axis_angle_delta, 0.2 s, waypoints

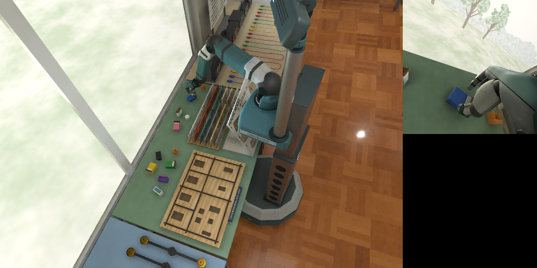R 652 -127 830, 2 8 -100, 94 -34 0, 26, tips 15 18 124, 15 75 125, 6 44 73. Base. Camera -209 873 2203, 37 -44 -82, -86 -50 -12

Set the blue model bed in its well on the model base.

position: 0.0 0.0 -1.4; rotation: -0.75 -0.34 -0.56 0.3; gripper: 1.5; thumb: 0.1 0.4 -0.1; index: 0.1 -0.4 -0.1; middle: 0.0 0.0 0.0
base: 0.0 0.0 0.0
